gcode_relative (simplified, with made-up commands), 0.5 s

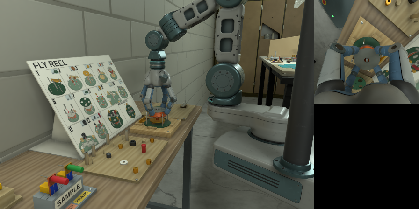R 449 151 72, 0 0 -100, 94 35 0, 63, tips 0 -40 157, 41 0 157, 0 42 157, -41 0 157. Base. Camera -233 713 317, 75 -62 -25, -64 -77 -1

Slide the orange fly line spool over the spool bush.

G91 G1 X-0.2 Y-0.5 Z-18.5 A0.0 B0.0 C0.0 S47.8
